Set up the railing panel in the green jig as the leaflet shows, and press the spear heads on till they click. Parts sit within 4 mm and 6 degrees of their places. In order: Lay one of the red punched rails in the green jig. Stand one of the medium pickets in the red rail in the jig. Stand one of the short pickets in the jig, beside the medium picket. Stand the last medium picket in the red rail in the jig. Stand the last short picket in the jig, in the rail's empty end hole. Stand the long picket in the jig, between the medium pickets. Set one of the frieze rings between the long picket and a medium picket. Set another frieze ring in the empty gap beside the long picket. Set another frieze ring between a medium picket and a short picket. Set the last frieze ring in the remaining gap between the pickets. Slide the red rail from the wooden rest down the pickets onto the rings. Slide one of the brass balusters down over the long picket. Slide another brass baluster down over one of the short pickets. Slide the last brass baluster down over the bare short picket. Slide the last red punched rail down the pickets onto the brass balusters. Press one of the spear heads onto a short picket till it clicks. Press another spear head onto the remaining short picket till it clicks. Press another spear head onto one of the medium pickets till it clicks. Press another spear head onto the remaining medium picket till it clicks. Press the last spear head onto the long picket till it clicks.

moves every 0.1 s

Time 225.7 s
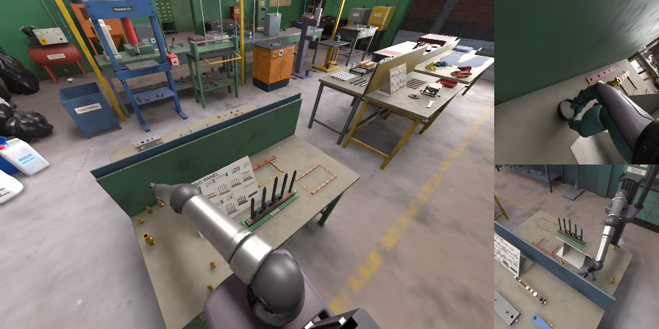C545 R406726407500600500539500592017t515531624i524563625m506563625r490540566l478539559e453621333 E469545

hold
R501500500
hold
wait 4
R502499499
R503498500
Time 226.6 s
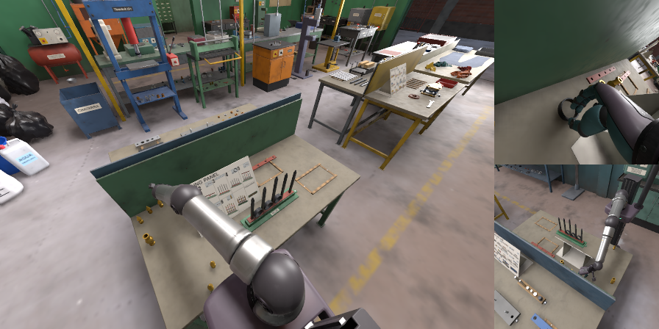C545 R406726407500600500539500592017t515531624i524563625m506563625r490540566l478539559e453622333 E469545

hold
R502498500
hold
hold
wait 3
R502505498
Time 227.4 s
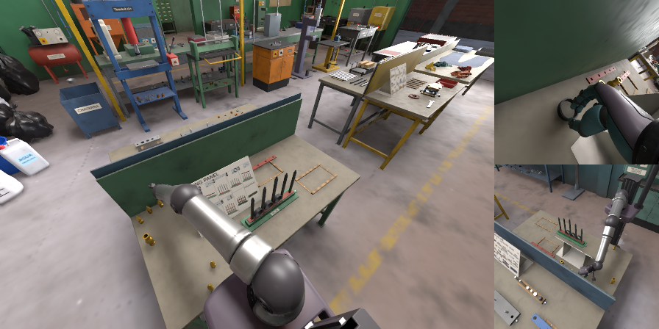C545 R406726407500600500539500592017t515531624i524563625m506563625r490540566l478539559e453622333 E469545

R502512497
R502521496
R502525497
R502522498
R502516499
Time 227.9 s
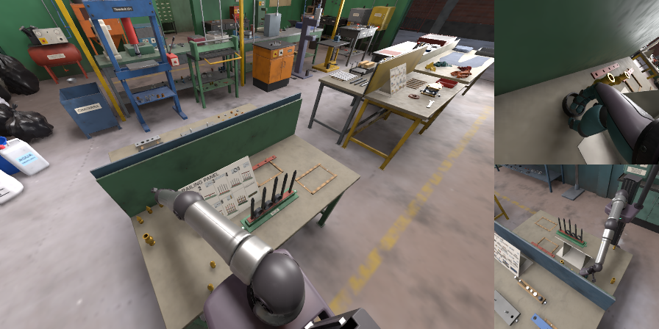C545 R407734406500600500539500592017t515531624i524563625m506563625r490540566l478539559e453630332 E469545

hold
R502503499
hold
hold
Rt500504500i500496500m500496500
hold
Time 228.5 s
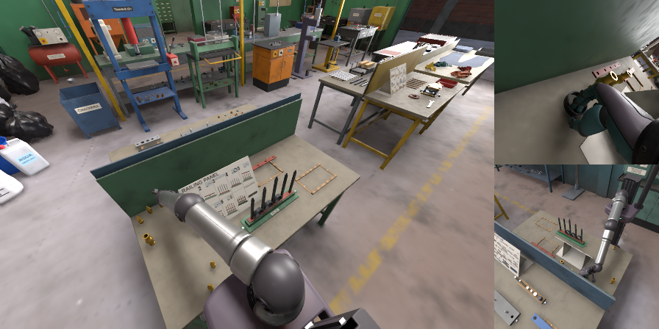C545 R407737406500600500539500592015t515532624i524562625m506562625r490540566l478539559e453633332 E469545

Rt500504500i500496500m500495500
Rt500503500i500496500m500495500
Rt500503500i500496500m500495500
Rt500503500i500496500m500501500
Rt500502500i500495500m500502500
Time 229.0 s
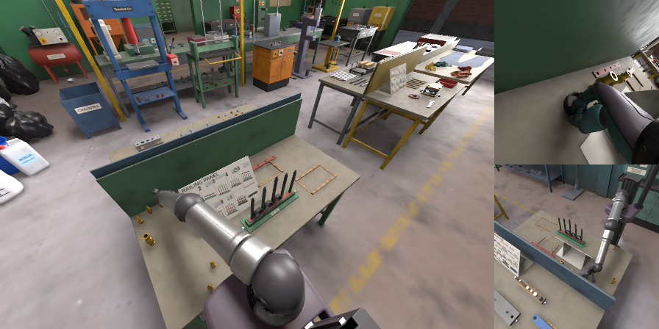C545 R407737406500600500539500592005t515537624i524555625m507557625r490540566l478539559e453633332 E469545

Rt500499500i500497500
Rt500505499i499498499m500496499
Rt501511497i499497498m499493498r500500497l500500498
Rt502515495i498495498m499492497l501500497
Rt501511496i499496498m499494498r500500497
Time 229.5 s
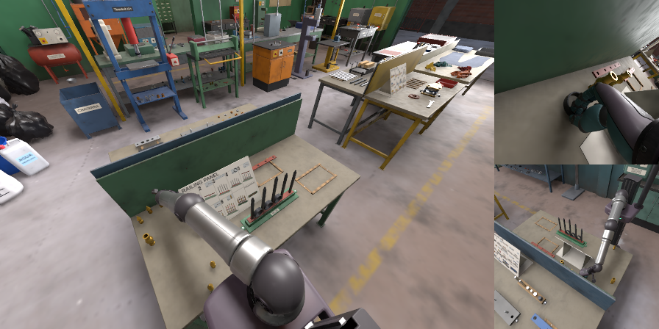C545 R407737406500600500539500592002t515539624i523554625m506556625r490540563l479539557e453633332 E469545

Rt501508497m500496498r500500497l501501498
Rr500500497l501501498
Rr500500497l500500498
Rr500500497l500500498
hold
Ri499497499r500501498l500501498
R501496500
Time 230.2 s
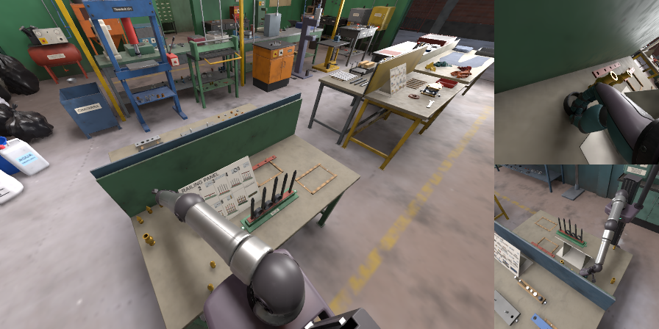C545 R407737406500600500539500592002t515538624i523554625m506555625r490541558l479541553e453633332 E469545

R501493500
R501485499r500501498l500501499
R502475499e499473504
R501463499e500461504
R501453500i499495498r499502499l500500499
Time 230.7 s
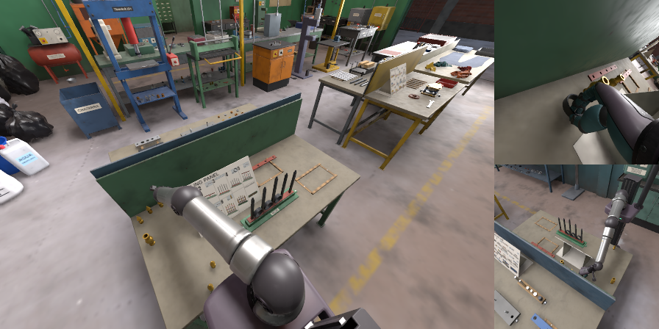C545 R407728406499600500539500592002t515539624i523555625m506556625r490542556l478542551e453624333 E469545

R501445500t500509497i499494498m500494497
R501441499t500510497
R503439500t501512496i499493497m499493497
R506438501501501499500t501511496e509452498
R512437504502502498500
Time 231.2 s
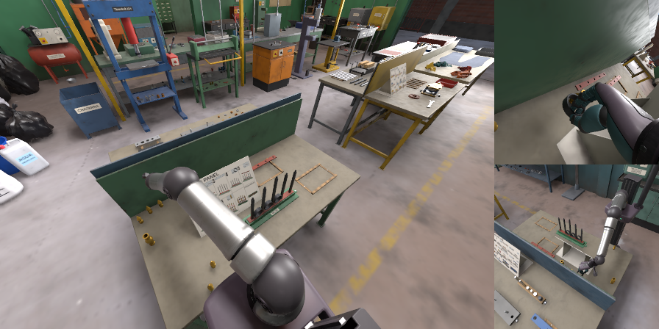C545 R407703406500600501540500592001t515539624i523554625m506556625r490543556l478542551e454601333 E469545

R519435506503503498500
R528434509503505498500
R538433511504507499500
R547434513504509500500
R554435513503510502500e533448494
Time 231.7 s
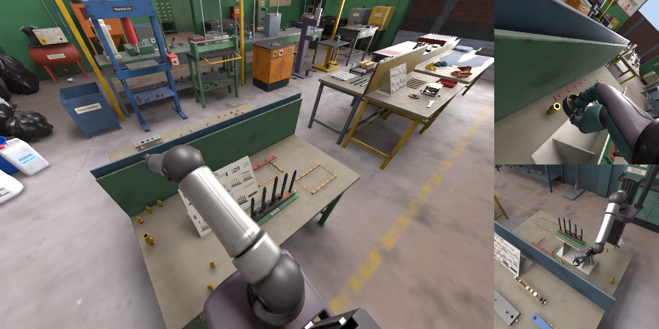C545 R419677410501600506546494588001t515539624i523554625m506556625r490543556l478542551e462579330 E469545

R560438511502512504500e539449495
R565441509500514507500
R568445506499515510500
R571449503497516513500
R575454500496518515500
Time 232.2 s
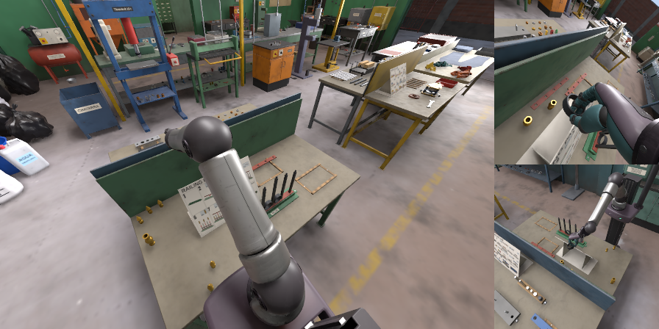C545 R448651414489599506565502576001t515539624i523554625m506556625r490543556l478542551e481557326 E469545

R579459497495519517500
R581464495494521519500
R583469492493522521500
R585475489492524522500
R586481486491525523500
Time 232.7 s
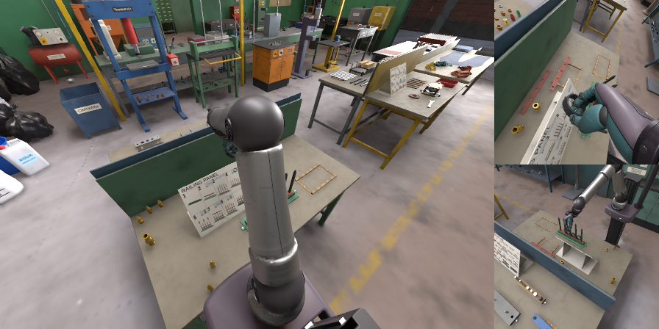C545 R482637411462592505581531550001t515539624i523554625m506555625r490543556l478542551e504543318 E469545

R586487484490526523500e549487484
R586493482490527523500
R586500480490528523500
R585507477491529523500i499494498m500492496
R583513477492530522500
